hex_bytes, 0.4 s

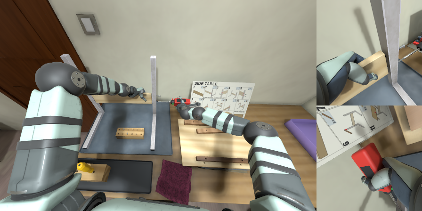R 155 532 531, -10 -13 99, 3 99 13, 7, tips 16 28 100, 17 51 102, 3 44 101, -10 52 101. L -79 513 511, 47 88 -2, -6 0 -100, 9, tips 10 -21 104, 17 -43 104, 4 -43 105, -11 -43 102. Base. Head 6 48. Camera 698, 1 76 65, 100 -1 0

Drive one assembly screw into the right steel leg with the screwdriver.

800800800800800800FFF800800800800800800800800800800800800800800800800800800FFF7ED8018028008008008008008007FB7F380D800800800800800
